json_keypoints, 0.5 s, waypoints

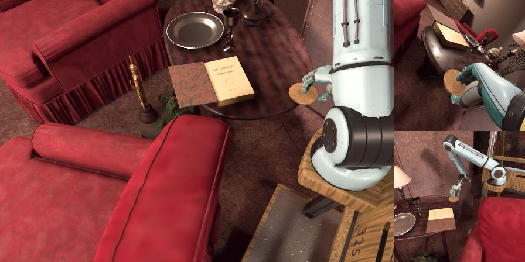R 388 -407 629, 21 -2 -98, 97 -8 21, 40, tips 15 19 124, 21 74 125, 4 74 125, -12 74 122, -28 77 109. Camera 341 369 1413, 33 -47 -82, -86 -51 -6
{"arm": {"points": [363.5, -404.1, 746.4, 359.3, -404.3, 622.8, 417.5, -408.9, 635.3], "thumb": [14.7, 19.4, 124.5], "index": [21.0, 74.1, 125.2], "middle": [4.1, 74.3, 125.1], "ring": [-12.4, 74.5, 121.8], "little": [-27.9, 76.7, 109.2]}}

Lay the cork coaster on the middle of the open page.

{"arm": {"points": [307.6, -399.1, 713.3, 351.5, -403.8, 597.8, 400.2, -407.9, 631.8], "thumb": [14.6, 18.8, 124.4], "index": [20.9, 74.5, 125.1], "middle": [4.1, 74.5, 125.1]}}
